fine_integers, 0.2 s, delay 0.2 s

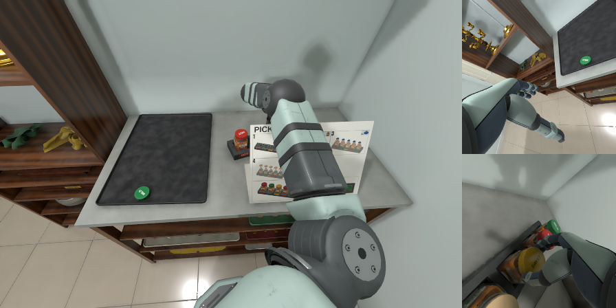R 493 -607 116, -1 1 -100, -27 -96 0, 48, tips 10 9 104, 21 68 105, 7 71 106, -8 36 47. L 380 227 321, 0 0 -100, -100 0 0, 81, tips 13 10 103, 18 -89 104, 3 -89 105, -11 -90 102. Base. Head -39 49. Camera 118 -51 641, 51 -41 -75, -63 -78 0
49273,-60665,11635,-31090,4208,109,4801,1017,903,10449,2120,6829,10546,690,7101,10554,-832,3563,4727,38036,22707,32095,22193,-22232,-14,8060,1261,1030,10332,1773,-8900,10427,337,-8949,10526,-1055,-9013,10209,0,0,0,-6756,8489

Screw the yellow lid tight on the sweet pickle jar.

48981,-60640,12100,-31337,944,125,3269,2305,3424,9921,1746,5786,10448,403,5654,10237,-831,3571,4729,37925,22727,32134,22200,-22240,0,8060,1262,1029,10332,1773,-8900,10427,337,-8949,10526,-1055,-9013,10209,-10,5,-1,-6744,8487
